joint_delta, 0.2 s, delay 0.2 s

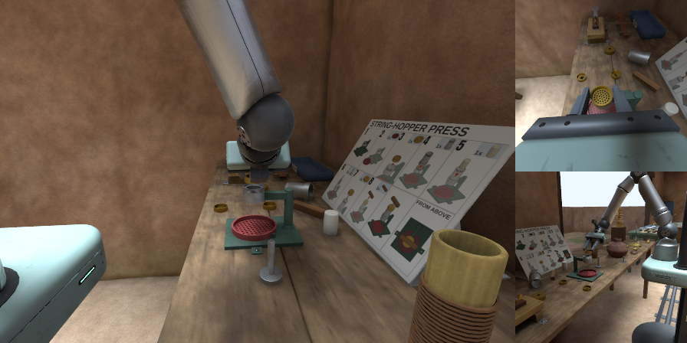R joints 3 25 18 128 81 50 34, 420 278 920, -1 85 -53, 100 1 0, 42. Torso joints 458. Base. Camera 382 -229 1052, 9 96 -25, 100 -9 -1

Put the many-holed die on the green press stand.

R486530510496535476467490
